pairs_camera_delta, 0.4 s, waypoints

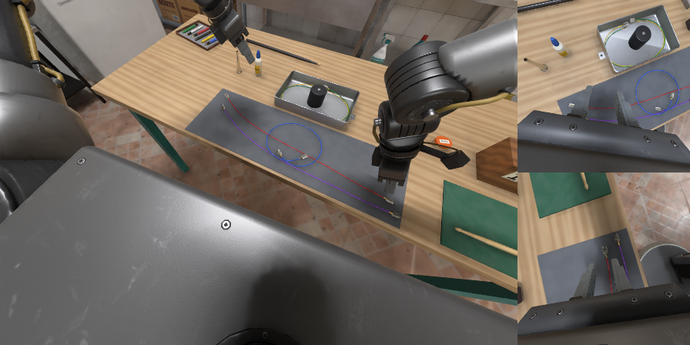R 347 29 450, 40 62 68, -53 76 -38, 29. L -36 -350 510, 42 20 89, 46 79 -40, 40. Base. Camera 487, 0 -45 -89

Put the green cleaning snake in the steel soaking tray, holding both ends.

R: position x=-1 y=+5 z=+8 grip=-3 | L: position x=+1 y=+0 z=+0 rotation rx=+0.1 ry=+0.1 rz=+0.0 | base forward=+0 left=+0 turn_left=+0.0
